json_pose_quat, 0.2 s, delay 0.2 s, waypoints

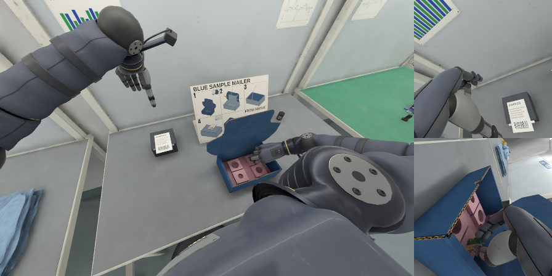R 262 -418 852, 53 4 -85, 15 98 14, 12, tips 15 33 124, 23 56 124, 6 63 126, -10 42 58, -22 41 52. L 565 -101 1149, 0 0 -100, -100 0 0, 96, tips 15 12 123, 21 -106 124, 4 -106 125, -13 -107 122, -28 -104 102. Base. Camera 112 -42 1421, 52 -35 -78, -56 -83 0
{"right": {"position": [0.262, -0.418, 0.852], "rotation": [0.271, 0.092, 0.957, 0.047], "gripper": 0.012, "thumb": [0.015, 0.033, 0.124], "index": [0.023, 0.056, 0.124], "middle": [0.006, 0.063, 0.126], "ring": [-0.010, 0.042, 0.058], "little": [-0.022, 0.041, 0.052]}, "left": {"position": [0.565, -0.101, 1.149], "rotation": [0.000, 0.707, -0.707, 0.000], "gripper": 0.096, "thumb": [0.015, 0.012, 0.123], "index": [0.021, -0.106, 0.124], "middle": [0.004, -0.106, 0.125], "ring": [-0.013, -0.107, 0.122], "little": [-0.028, -0.104, 0.102]}, "base": [0.000, 0.000, 0.000]}

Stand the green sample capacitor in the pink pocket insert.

{"right": {"position": [0.266, -0.419, 0.854], "rotation": [0.249, 0.093, 0.963, 0.044], "gripper": 0.026, "thumb": [0.015, 0.023, 0.124], "index": [0.023, 0.068, 0.125], "middle": [0.006, 0.072, 0.126], "ring": [-0.010, 0.041, 0.060], "little": [-0.022, 0.040, 0.054]}, "left": {"position": [0.566, -0.102, 1.149]}, "base": [0.000, 0.000, 0.001]}
